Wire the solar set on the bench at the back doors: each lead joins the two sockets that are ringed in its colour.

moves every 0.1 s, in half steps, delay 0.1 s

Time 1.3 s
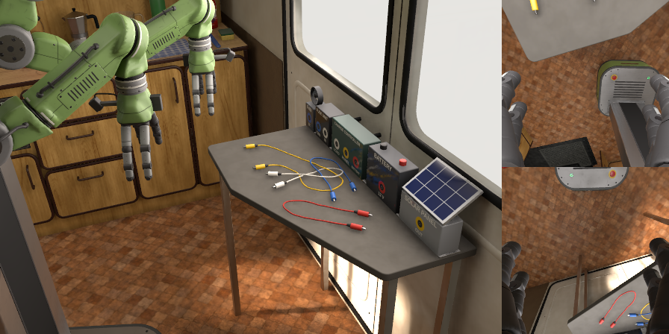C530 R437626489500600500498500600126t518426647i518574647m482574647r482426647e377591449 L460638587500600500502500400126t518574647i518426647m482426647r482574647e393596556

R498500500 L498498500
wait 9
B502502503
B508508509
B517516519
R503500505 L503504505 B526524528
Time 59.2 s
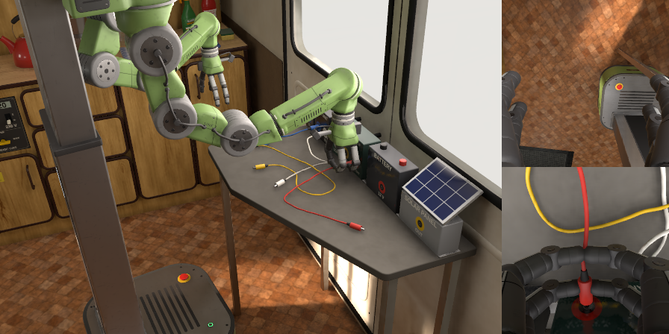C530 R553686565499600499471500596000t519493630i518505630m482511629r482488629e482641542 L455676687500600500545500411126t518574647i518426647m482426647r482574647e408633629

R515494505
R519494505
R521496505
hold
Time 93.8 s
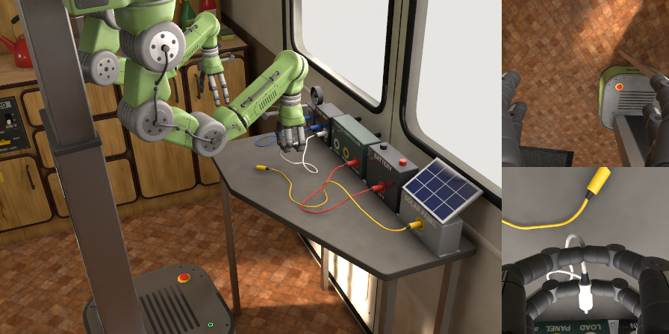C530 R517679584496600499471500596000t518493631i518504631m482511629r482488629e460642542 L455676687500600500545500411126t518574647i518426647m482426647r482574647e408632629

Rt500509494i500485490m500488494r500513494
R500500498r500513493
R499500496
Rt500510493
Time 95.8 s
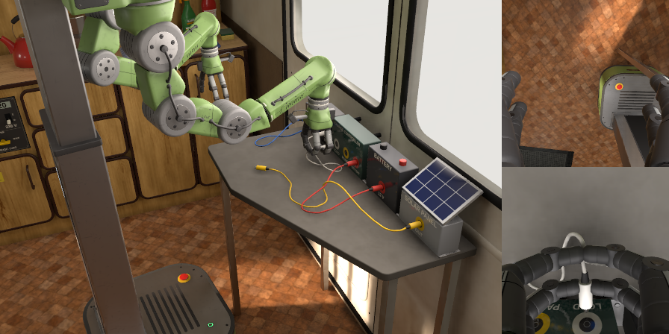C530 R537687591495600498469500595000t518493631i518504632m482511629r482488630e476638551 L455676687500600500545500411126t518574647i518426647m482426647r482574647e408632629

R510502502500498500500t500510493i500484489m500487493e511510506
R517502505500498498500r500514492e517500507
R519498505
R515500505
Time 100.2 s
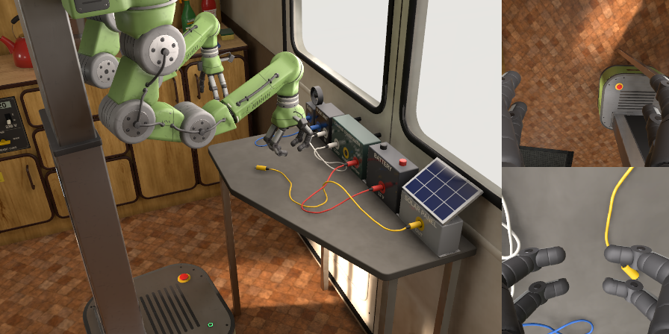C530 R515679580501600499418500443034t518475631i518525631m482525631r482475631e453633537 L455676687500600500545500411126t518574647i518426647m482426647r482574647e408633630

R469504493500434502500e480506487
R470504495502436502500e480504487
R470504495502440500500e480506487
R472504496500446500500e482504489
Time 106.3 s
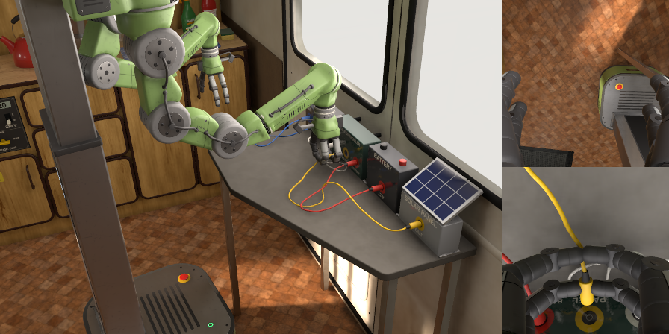C530 R542686577503600501473500596000t518493630i518504631m482512628r482489628e474645544 L455676687500600500545500411126t518574647i518426647m482426647r482574647e408633629

R498498500
R500498500
R508498503499498506500t501519485
R515496505496496512500
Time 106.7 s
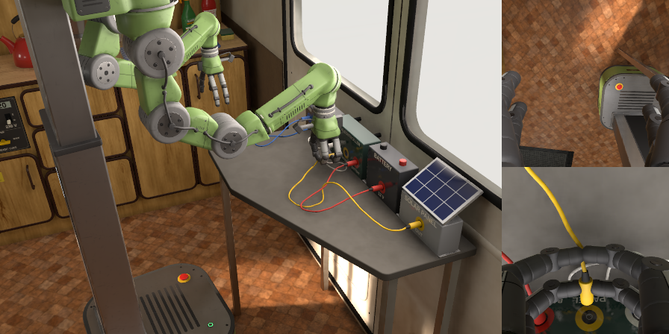C530 R543686577501600500472500596000t518493631i518504631m482512628r482489629e475644545 L455676687500600500545500411126t518574647i518426647m482426647r482574647e408633629

R517494505
R517496505500498502500i500472475
R514498504
R514498502
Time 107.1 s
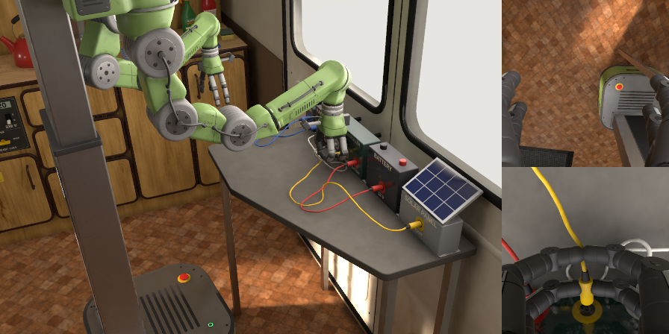C530 R547686579497600499471500596000t518493631i518504631m482512628r482489629e481641547 L455676687500600500545500411126t518574647i518426647m482426647r482574647e408633629

R514498502
R515496505
R517498505m500474482
R519498505
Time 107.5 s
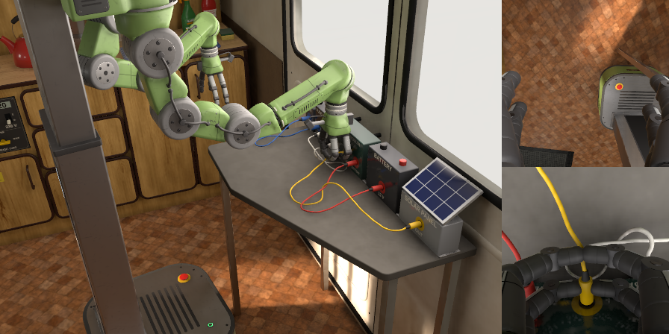C530 R549686579497600499471500596000t518493631i518504631m482512628r482489629e483640548 L455676687500600500545500411126t518574647i518426647m482426647r482574647e408633629

hold
hold
R502496498
R494496497
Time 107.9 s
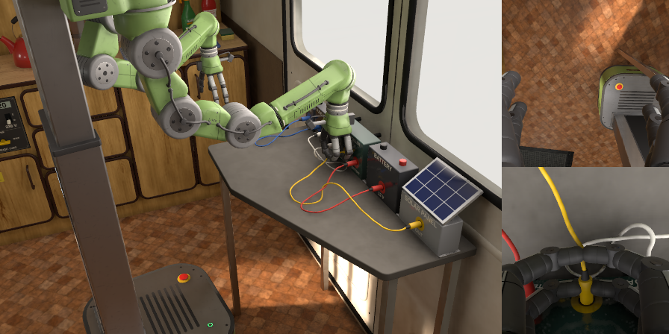C530 R549686579498600499471500596000t518493631i518504631m482512629r482489629e483640548 L455676687500600500545500411126t518574647i518426647m482426647r482574647e408633630

R492498497r500526481
hold
hold
R498498500m500475482
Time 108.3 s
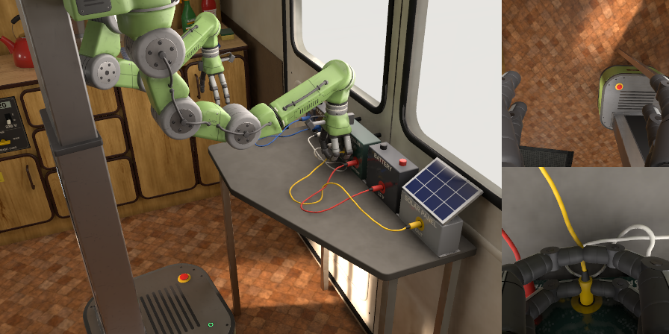C530 R549686579498600499471500596000t518493631i518504631m482511629r482489629e482640548 L456676687500600500545500411126t518574647i518426647m482426647r482574647e408633629

R502498500t500513490i500480484m500481488r500519488
Rt500500497i500499495m500495497r500505497
R498494498t500490499i500512499m500506501r500494501
R481476493500500498500t500489500i500514499m500507501r500493501
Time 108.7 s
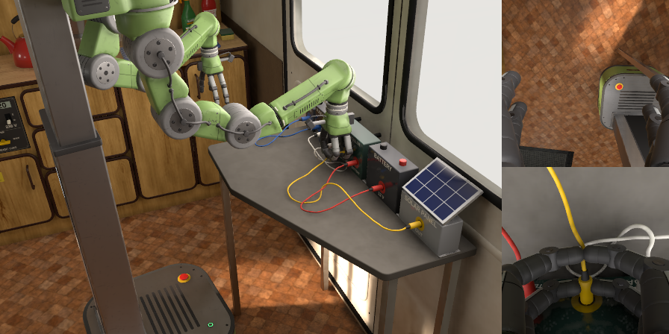C530 R549685579498600499471500596001t518490629i518507629m482513630r482487630e483640548 L455676687500600500545500411126t518574647i518426647m482426647r482574647e408633629

R459456487501500496500t500495501i500508501m500501501r500498501
R431450479501498496500t500496501i500507501m500504501r500496501
R409454471t500493500i500509500m500508500r500492500
R402458470500498500500t500487500i500514500m500514500r500486500
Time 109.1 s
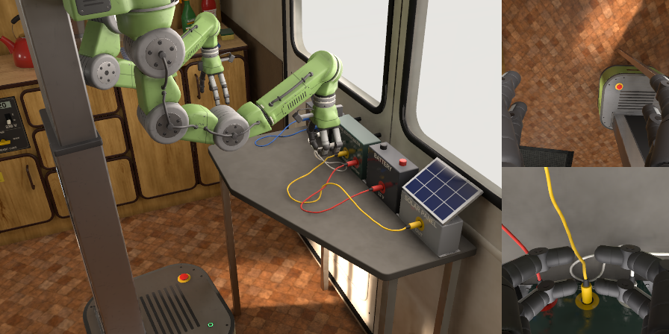C530 R536676575501600500470500595023t518480631i518519631m482519631r482481631e471639543 L455676687500600500545500411126t518574647i518426647m482426647r482574647e408633629

R404462470500496502500t500485504i500517505m500517505r500483505
R419470475t500486510i500518513m500518513r500482513
R440478482t500487513i500513513m500513513r500487513
R467488489i500508509m500508509r500492509e466460484 Le500502500
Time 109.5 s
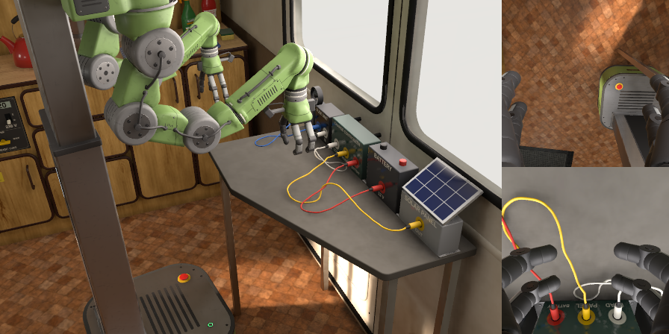C530 R519669570501600500468500595063t518462640i518540642m482540642r482460642e456635536 L455676687500600500545500411126t518574647i518426647m482426647r482574647e408633630

R486496496
hold
hold
Rt500499500
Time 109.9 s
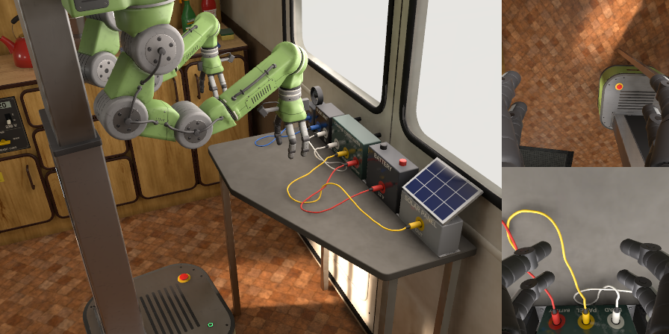C530 R518669569500600500468500595069t518458645i518543645m482543645r482457645e454631535 L455676687500600500545500411126t518574647i518426647m482426647r482574647e408633630

R498498498
hold
hold
hold
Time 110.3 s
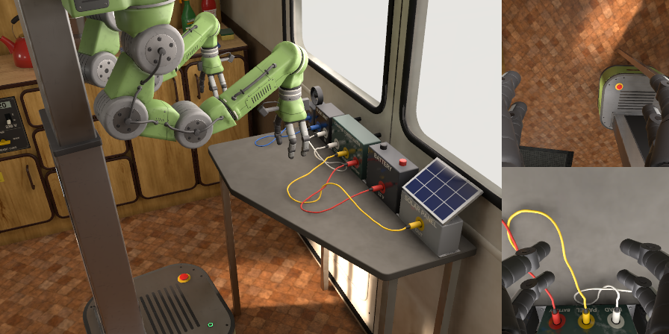C530 R518669569500600500468500595070t518457645i518543646m482543645r482457646e454631535 L455676687500600500545500411126t518574647i518426647m482426647r482574647e408633630

hold
hold
hold
hold
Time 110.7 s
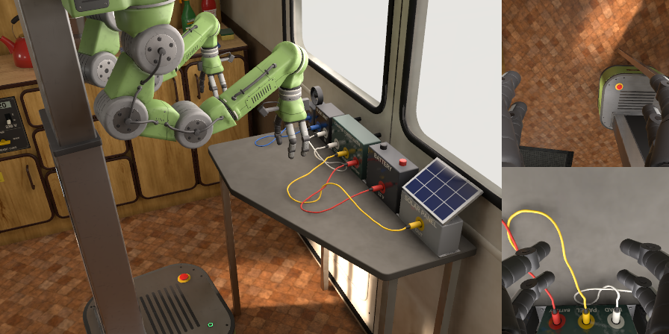C530 R518669569500600500468500595070t518457645i518543646m482543645r482457646e454631535 L455676687500600500545500411126t518574647i518426647m482426647r482574647e408633630

done
